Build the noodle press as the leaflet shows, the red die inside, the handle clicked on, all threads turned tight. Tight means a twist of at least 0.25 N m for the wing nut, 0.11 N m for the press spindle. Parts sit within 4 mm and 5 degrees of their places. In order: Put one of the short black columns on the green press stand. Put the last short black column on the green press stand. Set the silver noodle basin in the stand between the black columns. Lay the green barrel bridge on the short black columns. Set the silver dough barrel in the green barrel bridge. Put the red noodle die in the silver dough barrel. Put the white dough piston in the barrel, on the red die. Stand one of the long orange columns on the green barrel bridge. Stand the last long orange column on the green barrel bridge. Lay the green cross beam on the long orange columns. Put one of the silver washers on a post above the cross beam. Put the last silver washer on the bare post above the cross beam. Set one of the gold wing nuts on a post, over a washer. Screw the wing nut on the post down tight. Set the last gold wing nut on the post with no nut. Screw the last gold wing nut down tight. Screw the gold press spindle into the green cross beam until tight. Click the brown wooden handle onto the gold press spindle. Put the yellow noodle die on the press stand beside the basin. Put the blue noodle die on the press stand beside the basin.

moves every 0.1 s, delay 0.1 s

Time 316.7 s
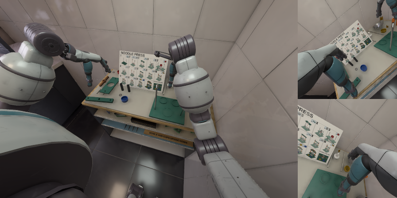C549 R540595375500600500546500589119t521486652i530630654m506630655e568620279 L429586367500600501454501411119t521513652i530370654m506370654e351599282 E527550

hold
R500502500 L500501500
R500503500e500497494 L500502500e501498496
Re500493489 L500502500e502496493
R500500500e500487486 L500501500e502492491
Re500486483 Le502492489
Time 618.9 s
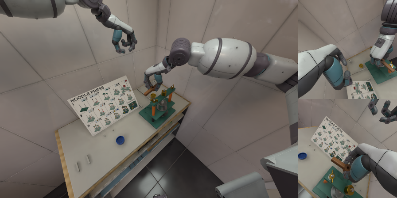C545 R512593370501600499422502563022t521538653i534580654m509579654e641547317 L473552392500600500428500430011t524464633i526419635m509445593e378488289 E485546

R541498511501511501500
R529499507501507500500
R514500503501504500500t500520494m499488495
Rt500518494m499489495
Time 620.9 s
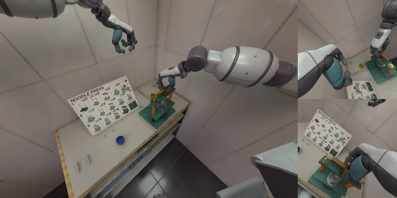C545 R526601373498600501424498565022t521538653i534580654m509579654e650548305 L473552392499600500428500430011t524464633i526419635m509445593e378488289 E485546

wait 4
R501499500
hold
hold
Rt501521493i498492498m500487495
R500502500t502523493i498491498
R501506500t502526491i498489497m499485494e500498500
R501509500t502524492i498490497m499486494
R501509500
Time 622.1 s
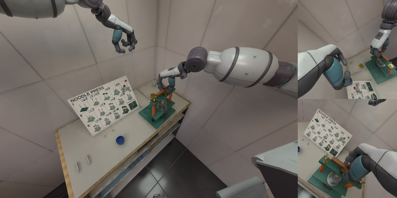C545 R526602373498600501424498565021t522539653i534581654m509579654e650548306 L473552392499600500428500430011t524464633i526419635m509445593e378488290 E485546

R501512500t502527490i498488496m499484493
R501515500t502531489i498486496m499482493
R501518500t504535486i498483495m499483494
R502520500
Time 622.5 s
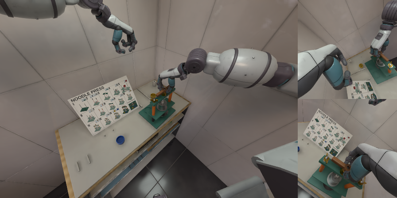C545 R526603374497600502424497565020t520539653i534580654m508578652e650549306 L473552392500600500428500430011t524464633i526419635m509445593e378489290 E485546

R503521500
hold
hold
hold
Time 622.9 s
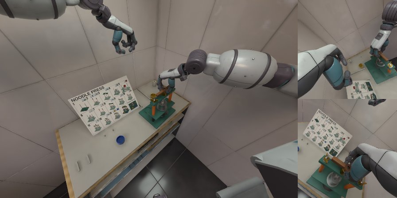C545 R526603375497600503424496565020t518538653i534579654m508578651e651549306 L473552392500600500428500430011t524464633i526419635m509445593e378489291 E485546

R503520500
R503517500
R503511500
R503505500
R502499500
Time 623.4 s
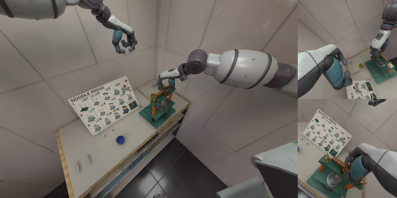C545 R526603374497600503424496565020t518539653i534579654m508578652e651549305 L473552392500600500429500430011t524464633i526419635m509445593e378489290 E485546

R502497500
hold
hold
hold
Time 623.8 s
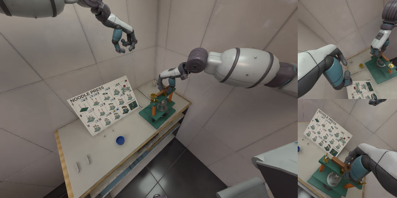C545 R526602373498600502424497565020t519539653i534580654m508578653e651548305 L473551391499600500428500430011t524464633i526419635m509445593e378488289 E485546

hold
Lt500501502i500499503m500500501
Lt500508509i500489512m499499513
Lt500523518i502471519m498487538
Lt501536518i503459514m499452556
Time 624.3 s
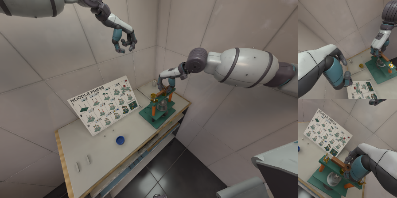C545 R526602373498600501424498565020t519539653i534580654m508578653e651548305 L473551391499600500428500430020t524469640i525412645m508446602e378488289 E485546

Lt499537509i506465504m501429544
Lt498525501i507482499m502448521
Ri497483494m500483493 Lt497512498i505494499m502471502
Lt498506499m501488500
